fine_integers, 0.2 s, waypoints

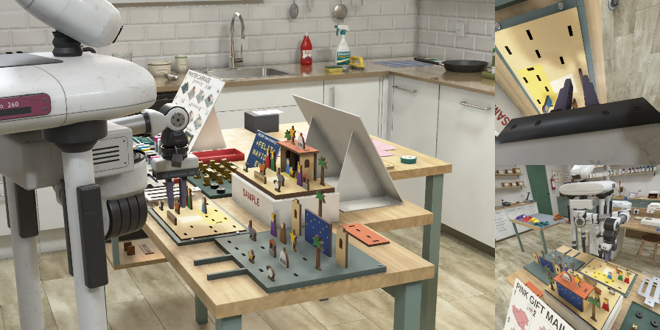R 569 318 919, 0 0 -100, -97 24 0, 20. Base. Camera -355 -1253 1483, 57 78 -25, 81 -59 -1
56943,31847,91943,-19307,24776,-79,1970,0,0,0

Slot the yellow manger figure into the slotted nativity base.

56625,22151,91982,-19326,24843,24,1970,9,-14,2
